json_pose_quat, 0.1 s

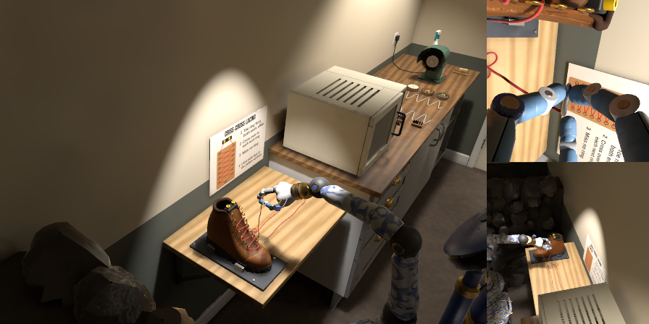R 644 -68 1036, 85 0 -53, 48 -45 75, 19, tips 0 -11 147, 8 5 146, -28 16 147. Base. Camera 121 1125 2038, 38 -75 -54, -87 -48 5
{"arm": {"position": [0.644, -0.068, 1.036], "rotation": [0.253, 0.746, 0.459, 0.411], "gripper": 0.019, "thumb": [0.000, -0.011, 0.147], "index": [0.008, 0.005, 0.146], "middle": [-0.028, 0.016, 0.147]}, "base": [0.000, 0.000, 0.000]}

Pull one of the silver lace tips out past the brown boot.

{"arm": {"position": [0.654, -0.048, 1.022], "rotation": [0.243, 0.746, 0.444, 0.433], "gripper": 0.004, "thumb": [0.000, -0.008, 0.146], "index": [0.004, 0.001, 0.144], "middle": [-0.027, 0.016, 0.147]}}
